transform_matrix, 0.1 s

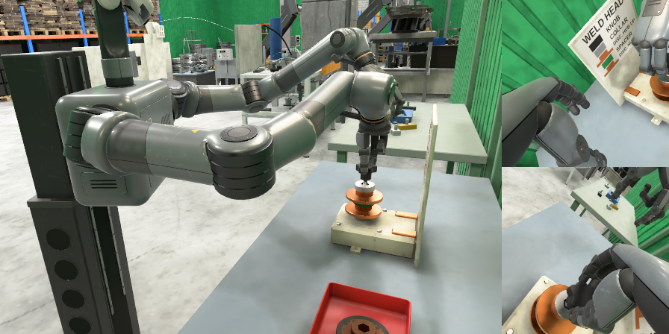R 624 30 195, 1 1 -100, 35 94 1, 38, tips 17 19 123, 26 73 125, 6 73 124, -14 43 56. L 692 228 281, -1 0 -100, -76 65 1, 71, tips 17 -3 124, 27 -90 125, 6 -90 124, -13 -40 67. Base. Camera 416 -821 501, -8 94 -34, 100 7 -4
right matrix: -0.939 0.345 0.010 0.624 0.345 0.939 0.007 0.030 -0.007 0.010 -1.000 0.195; gripper: 0.038; thumb: 0.017 0.019 0.123; index: 0.026 0.073 0.125; middle: 0.006 0.073 0.124; ring: -0.014 0.043 0.056
left matrix: -0.647 -0.763 -0.013 0.692 -0.763 0.647 -0.004 0.228 0.011 0.007 -1.000 0.281; gripper: 0.071; thumb: 0.017 -0.003 0.124; index: 0.027 -0.090 0.125; middle: 0.006 -0.090 0.124; ring: -0.013 -0.040 0.067
base: 0.000 0.000 0.000

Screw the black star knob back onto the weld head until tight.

right matrix: -0.938 0.345 0.010 0.624 0.345 0.938 0.007 0.030 -0.007 0.010 -1.000 0.191; gripper: 0.023; thumb: 0.022 0.057 0.110; index: 0.024 0.052 0.119; middle: 0.006 0.053 0.117; ring: -0.013 0.043 0.056
left matrix: -0.647 -0.763 -0.013 0.691 -0.763 0.647 -0.004 0.228 0.011 0.007 -1.000 0.282; middle: 0.006 -0.091 0.124
